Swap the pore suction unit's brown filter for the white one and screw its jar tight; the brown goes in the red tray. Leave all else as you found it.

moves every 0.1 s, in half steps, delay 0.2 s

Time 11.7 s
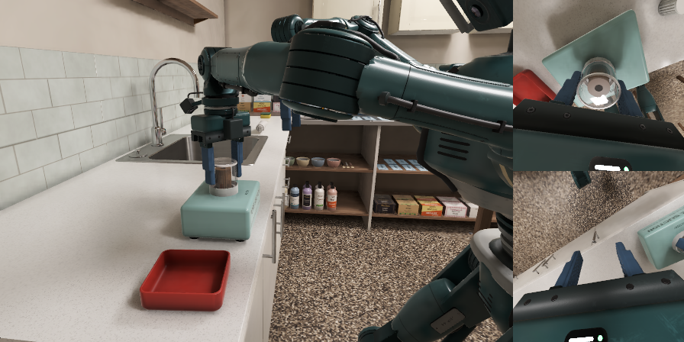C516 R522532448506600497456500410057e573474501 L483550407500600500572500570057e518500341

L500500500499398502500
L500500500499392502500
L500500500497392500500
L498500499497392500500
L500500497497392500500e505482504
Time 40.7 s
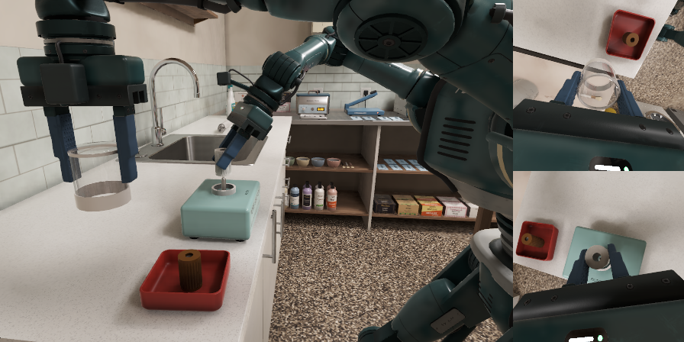C516 R481544407443580481468500595031e551483480 L455527339500600500600500493057e526485319

R500538503
R499534502
R499520502
hold
R502504501
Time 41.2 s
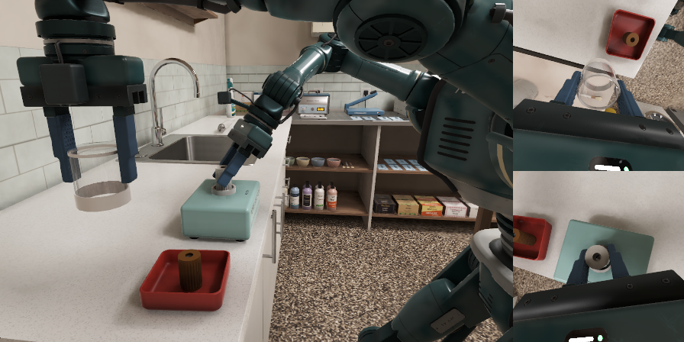C516 R481552407443580481468500595031e549487480 L455527339500600500600500493057e527485319

hold
R502504501500500500525
hold
hold
hold
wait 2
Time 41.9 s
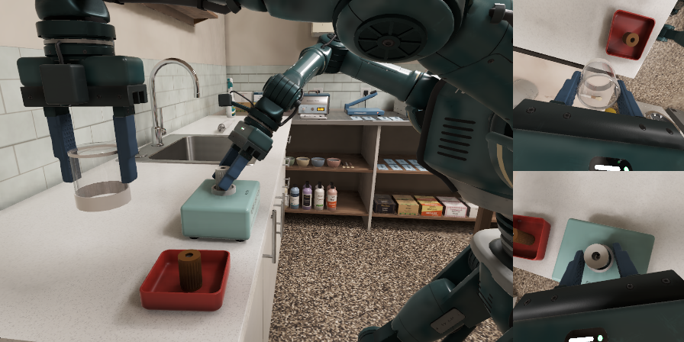C516 R481553407443580481468500595052e549487480 L455527339500600500600500493057e526485319

R500496500 L502500504
R500482500 L507500519500496500500
R500462500 L515500538500494500500
R503438505e517468504 L525500566500490500500
R511424515 L534502587500486500500
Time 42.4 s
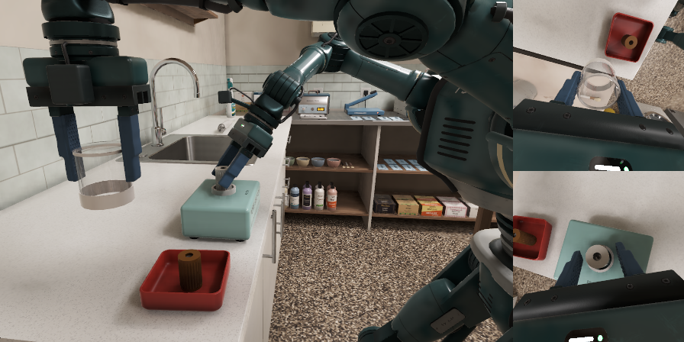C516 R481550407443580481468500595056e549487480 L456527342500600500600500495057e527484319

R531434534 L539502596500484500500
R552460557 L540502599500484500500
R561480570 L540502602501484498500
R565490575 L540502602501484498500
R566494577e566500574 L540502599500482500500
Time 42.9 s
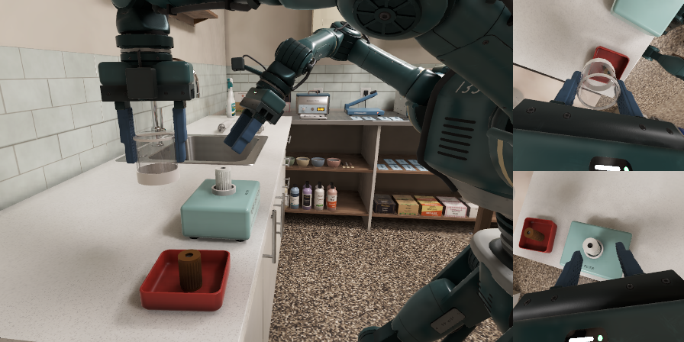C516 R489535416442579481468500595056e557479488 L466528365500600500600500508057e528480323

R567494575e571502571 L541502600500482500500
R564494573 L540502602502484501500
R558496567 L538502600502484501500e505488562
R546498554 L537506596500484500500e507492566
R533498536 L534510587500486500500e505498562
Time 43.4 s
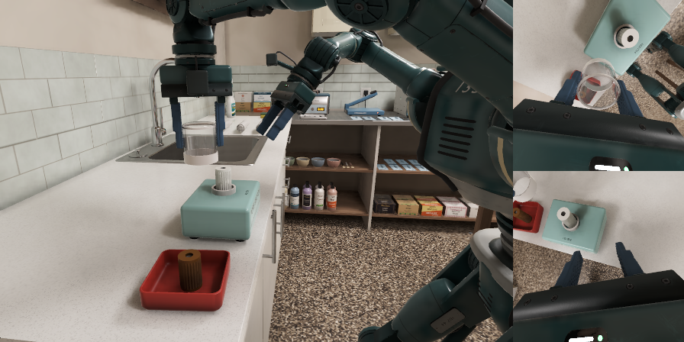C516 R506533435442579480468500595056e575480507 L476528392500600500597500523057e528476336

R516500516 L523524559501490498500
R505502504 L512530529
L502522507
R500500500 L500508500
hold
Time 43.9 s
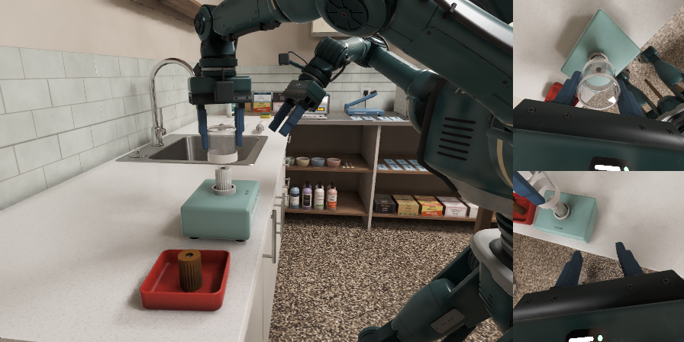C516 R512533441442579481468500595056e584483515 L483533408500600500595500532057e528477348

hold
L500512500
L500528500
L500544500
L500550500
L500546500
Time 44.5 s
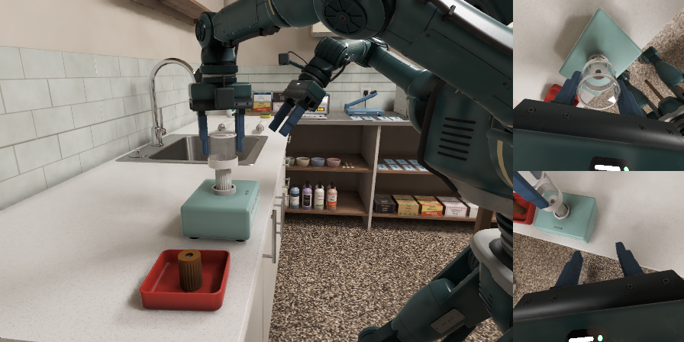C516 R512533441442579481468500595056e584483515 L483536408500600500595500532057e528478348

L498534499
L498524499
L500518500
hold
L500504500
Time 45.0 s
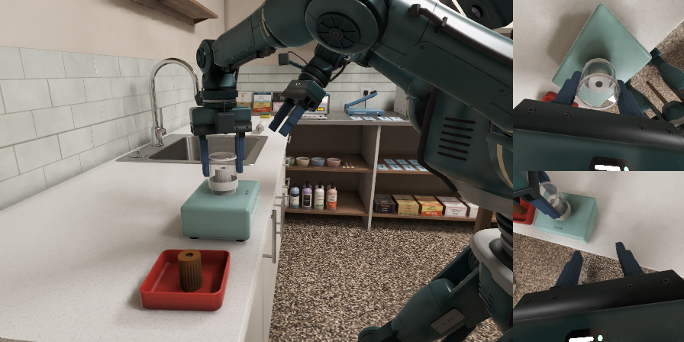C516 R512533441442579481468500595056e584483515 L482547408500600500595500532057e526481347

hold
hold
L500502500500526500500
L500502500500556500500
L500504500500584500500
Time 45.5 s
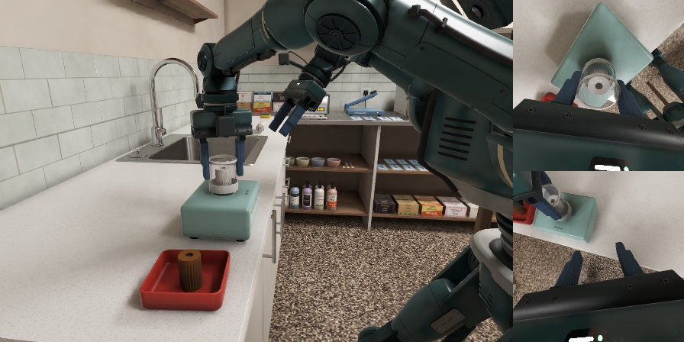C516 R512533441442579481468500595056e584483515 L482548408500600500595500530057e525482347

L500504500500600500500
L500504500501608498500
L502502501501610498500
L502502501501612498500
L502502501501612498500
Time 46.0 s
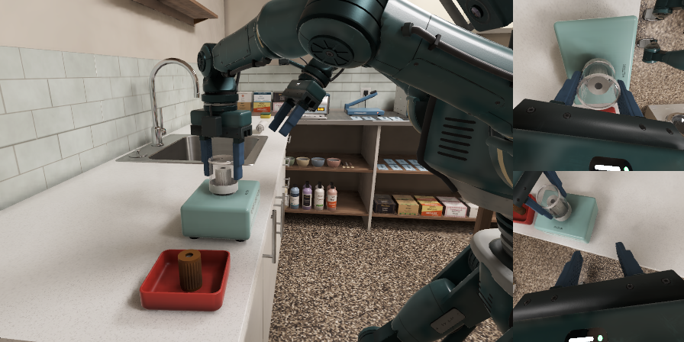C516 R512533441442579481468500595056e584483515 L482548408499600500587500451057e523485345

L502502501501610498500e494512495
L502502501501610498500
L502502501501612498500
L502502501501610498500
L502502501501610498500
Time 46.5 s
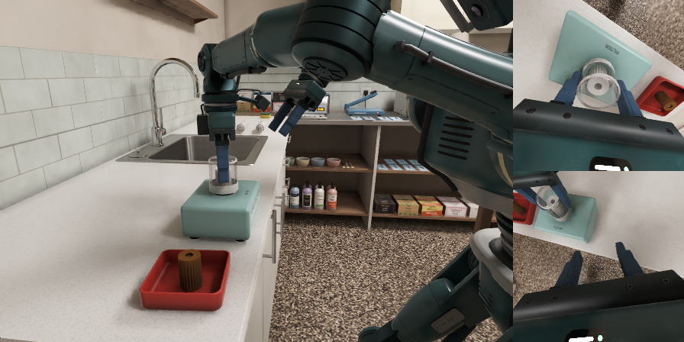C516 R512533441442579481468500595056e584483515 L482548408499600500504500400057e522489344

L502502501501610498500
L503502500501612498500
L501502498501610498500
L501502498500612497500
R500500500 L500502500500610497500e499508502
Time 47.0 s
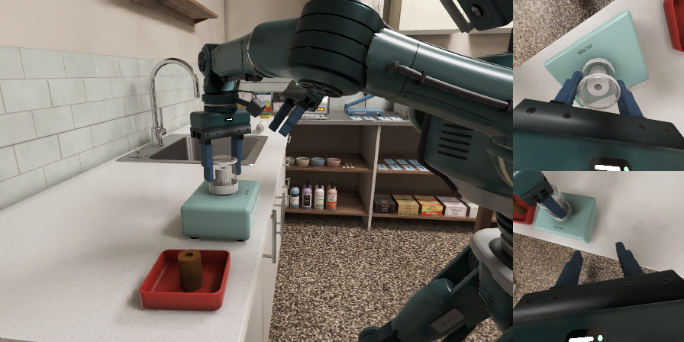C516 R512533441443580481468500595056e584483515 L482548408499600500418499443057e520493342

L500502500501610498500
L500502500498610499500
L500502500498610499500
L500502500500612500500
L500502500500610500500
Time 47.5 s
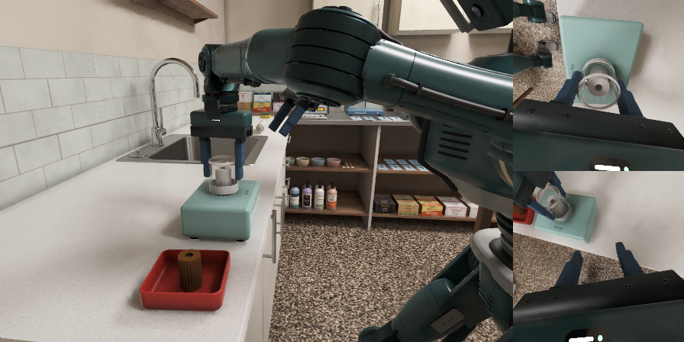C516 R512533441442579481468500595056e584483515 L482548408499600500408499538057e519496342

L500502500498610499500
L500502500500610500500
L500502500500610500500
L500502500500610500500
L499502502500608500500e499504504
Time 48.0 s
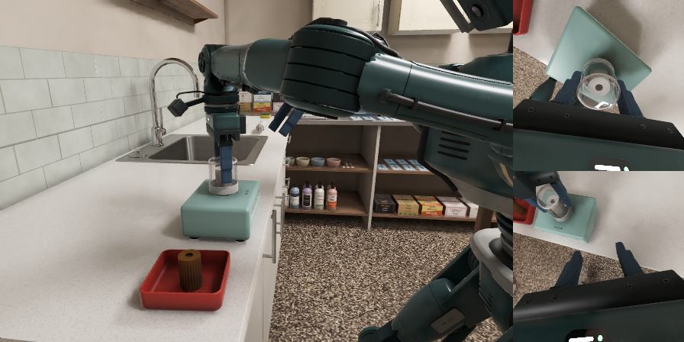C516 R512533441442579481468500595056e584483515 L482549408500600500482499598057e518499341

L499502502500594500500
L499502502500574500500
L499502502500542500500
hold
hold
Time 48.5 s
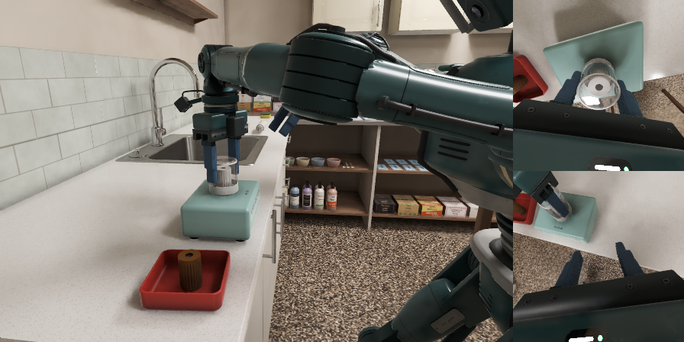C516 R512533441442579481468500595056e584483515 L482549407500600500559500580057e518501341

hold
L499502502500500500511
hold
hold
hold
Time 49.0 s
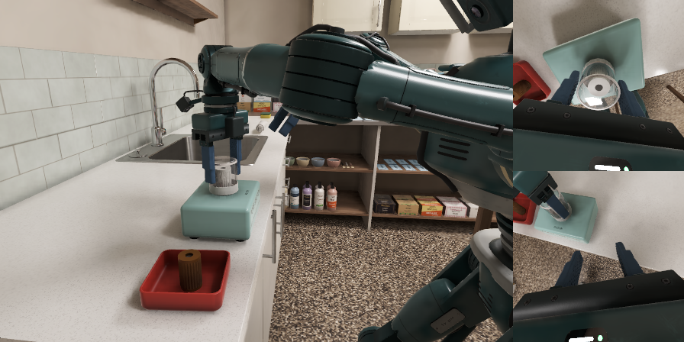C516 R512533441442579481468500595056e584483515 L482549408500600500562500579066e518501342

L500498500500486500500
L500500500500462500500
L500500500500436500500
L500500500500414500500
L500500500500402500500
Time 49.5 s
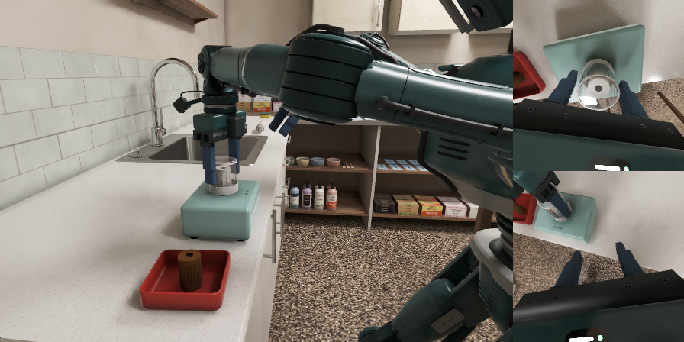C516 R512533441442579481468500595056e584483515 L482549408500600500546500589068e518501342

L500500500500398500500
L500500500500398500500e502486504
L500500500500396500500
L500498500500396500500
L501500498498398499500
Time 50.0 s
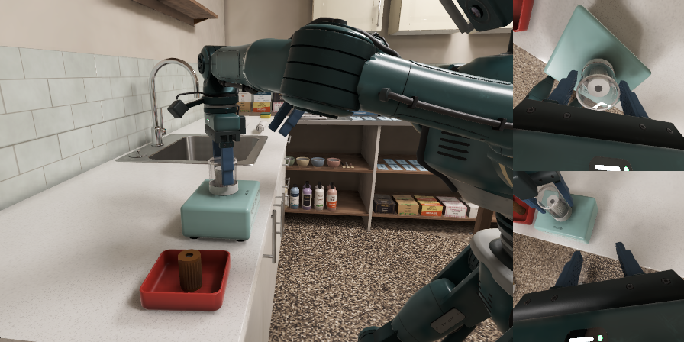C516 R512533441442579481468500595056e584483515 L482549408500600500460500592068e518499342

L500500500500398500500
L500500500500398500500
L500500500500398500500
L500500500500398500500e503486503
L500500500500396500500
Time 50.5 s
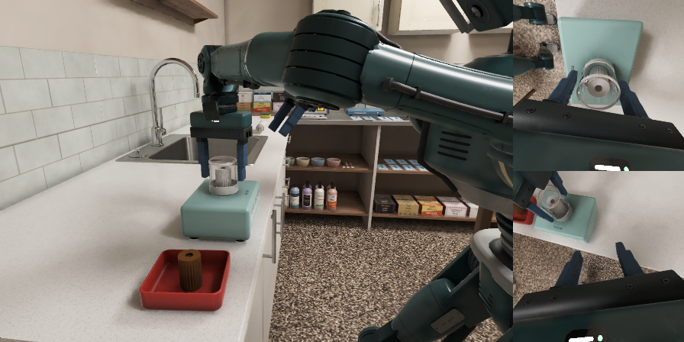C516 R512533441442579481468500595056e584483515 L482549408500600500402500522068e519497342

L500500500500398500500
L500500500500398500500
L500500500500396500500
L500500500498406499500
L500500500498422499500
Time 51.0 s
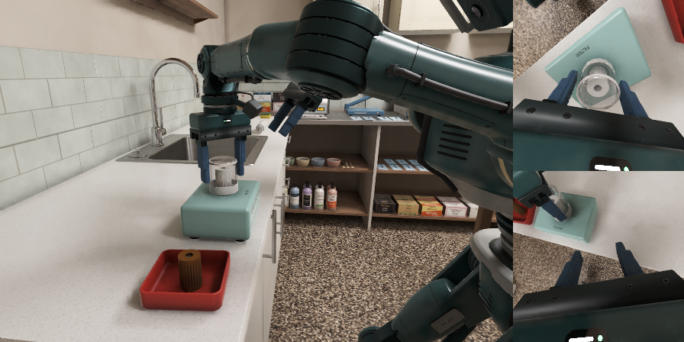C516 R512533441442579481468500595056e584483515 L482549408500600501425500434068e520494342

L500498500499448502500
L500498500499476502500
L500500500500494500500
hold
L500500500500500500460
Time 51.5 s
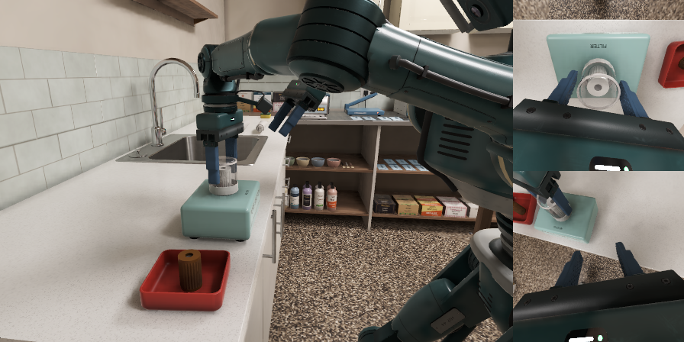C516 R512533441442579481468500595056e584483515 L482549408500600500465500406068e520492343

L500500500500500500460
L500500500500500500460
L500500500500500500460
L500500500500500500490
L500500500500500500490
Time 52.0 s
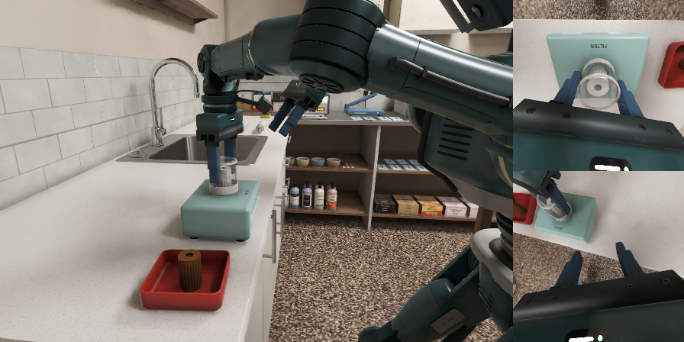C516 R512533441442579481468500595056e584483515 L482549408500600500465500406057e520492343

L500500500500516500490e502496501
L500500500500540500500
L500502500500568500500
L500502500500590500500
L500502500501604498500
L500502500501608498500
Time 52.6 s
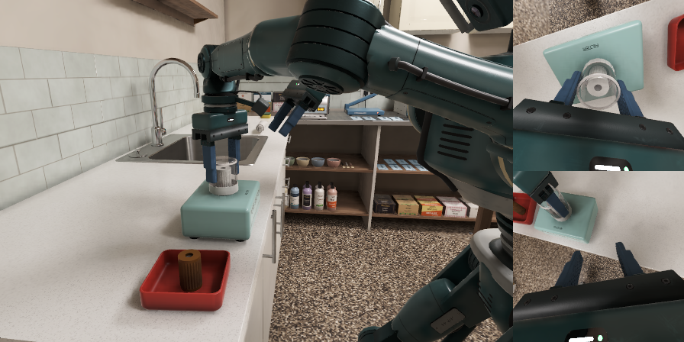C516 R512533441442579481468500595056e584483515 L482549408500600500435500424057e520493343

L500500500501608498500
L500500500501608498500
L500500500501608498500e498506499
L500500500501610498500
L500500500501608498500
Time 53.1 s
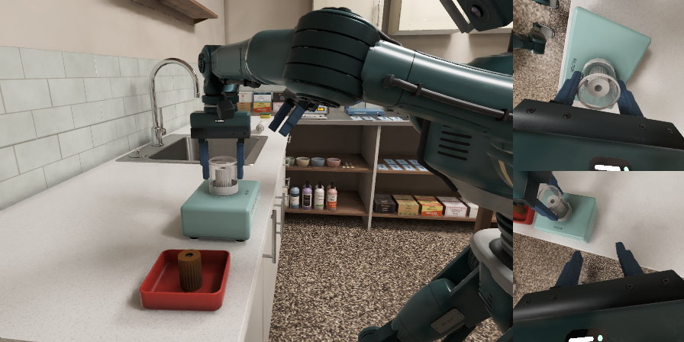C516 R512533441442579481468500595056e584483515 L482549408499600500401499512057e519496342

L500500500501608498500
L500500500501610498500
L500500500501608498500
L500500500501608498500
L500500500500608497500
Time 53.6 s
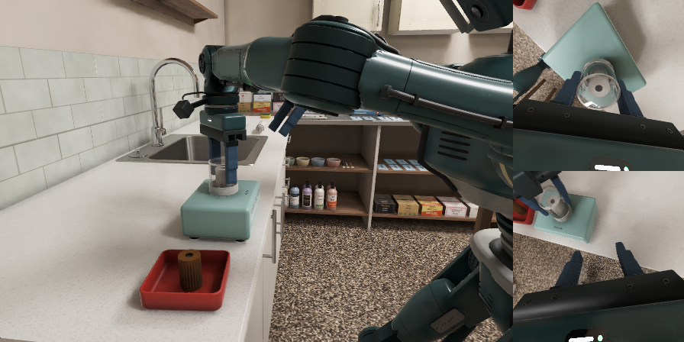C516 R512533441442579481468500595056e584483515 L482549408499600500456499590057e519499342

L500500500500610497500
L500500500500608500500e499502502
L500500500500598500500
L499500502498582499500
L499500502500556500500
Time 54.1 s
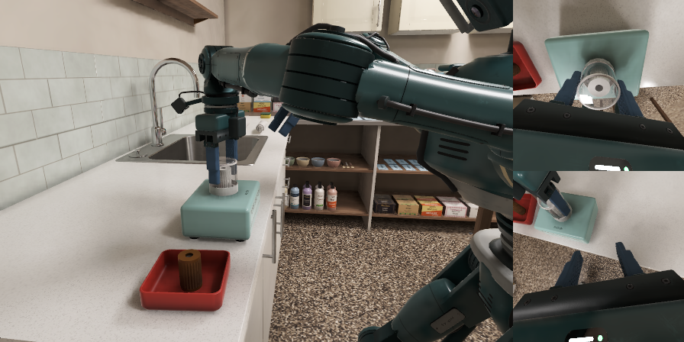C516 R512533441442579481468500595056e584483515 L482549407499600500550500587057e518501341

L499500502500528500500
hold
hold
L499500502500498500511
hold
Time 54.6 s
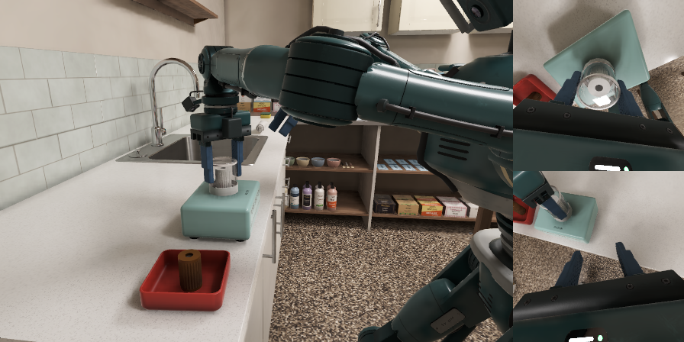C516 R512533441442579481468500595056e584483515 L482549407500600500576500565057e518502341

hold
hold
L503500500500496500500
L502500501500474500500
L500500500500446500500
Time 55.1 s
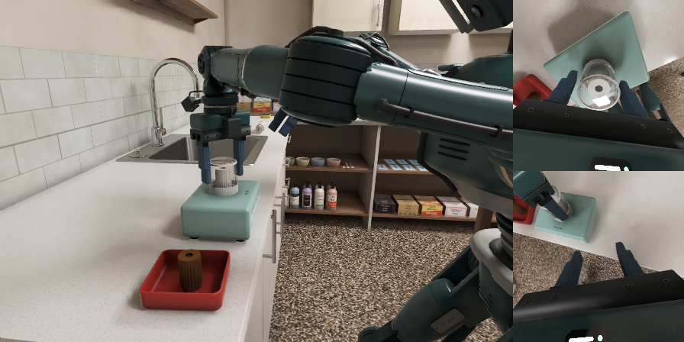C516 R512533441442579481468500595056e584483515 L482549408500600500575500566068e518502342

L500500500500418500500
L500500500500400500500
L500500500500392500500
L500500500500390500500e503488500
L500500500500390500500
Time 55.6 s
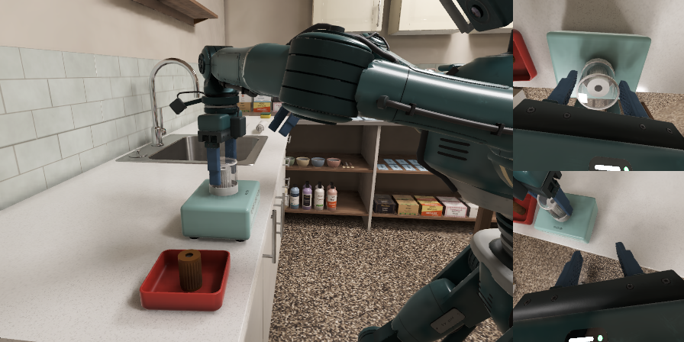C516 R512533441442579481468500595056e584483515 L482549408499600500520500598068e518501342

L500500500500390500500
L498500499500390500500
L500500500500388500500
L501500498500390500500
L500500500500390500500e504486501
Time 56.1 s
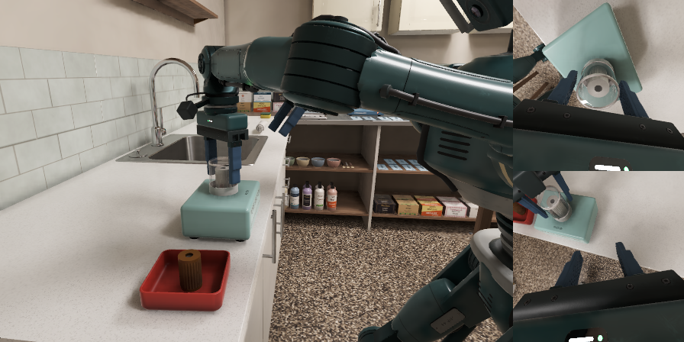C516 R512533441442579481468500595056e584483515 L482549408499600500428500570068e519498342

L500500500500390500500
L500500500500390500500
L500502500500388500500
L500500500500388500500
L500500500500390500500
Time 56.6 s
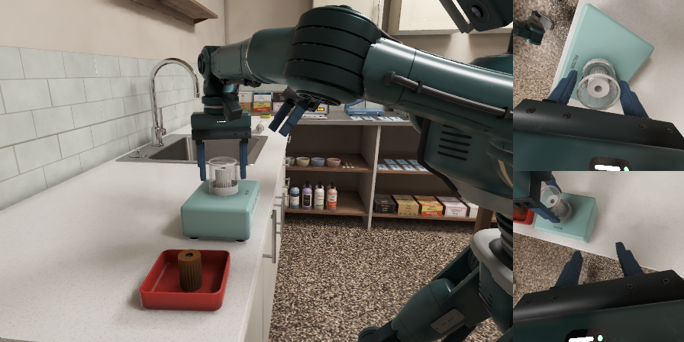C516 R512533441443579481468500595056e584483515 L482549408500600500403500477068e519496342

L500500500500390500500e506482502
L500500500500390500500
L502498501500394500500
L502500501498408499500
L500500500500428500500
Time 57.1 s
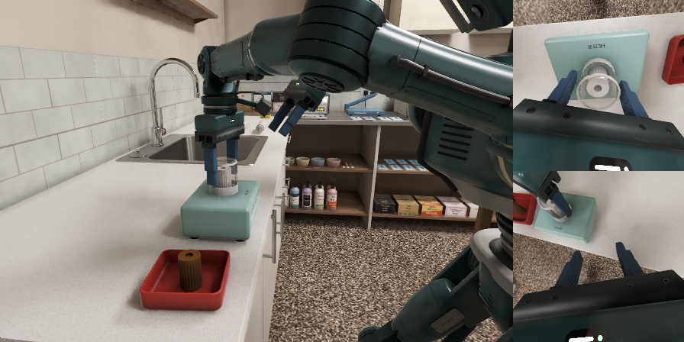C516 R512533441442579481468500595056e584483515 L482549408500600500467500405068e520492343

L498500499500458500500
hold
hold
L500500500500502500460
L500500500500500500460
